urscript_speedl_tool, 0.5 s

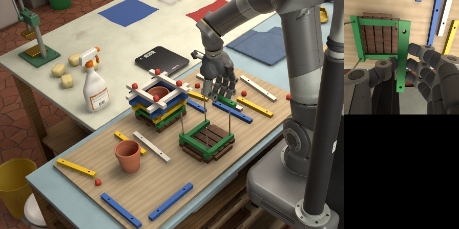R 74 1036 1331, 5 100 5, 71 -7 70, 12, tips 0 -18 175, 30 18 178, 0 18 178, -30 18 178. Base. Camera 1244, -6 64 77, 100 9 0

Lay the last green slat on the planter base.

speedl(in_tool([0.000, -0.020, 0.015, 0.00, 0.00, 0.00]), a=5)
rq_move(255)
set_thumb([0.000, 0.000, 0.000])
set_index([0.000, 0.000, 0.000])
set_middle([0.000, 0.000, 0.000])
set_ring([0.000, 0.000, 0.000])
set_base([0.000, 0.000, 0.000])
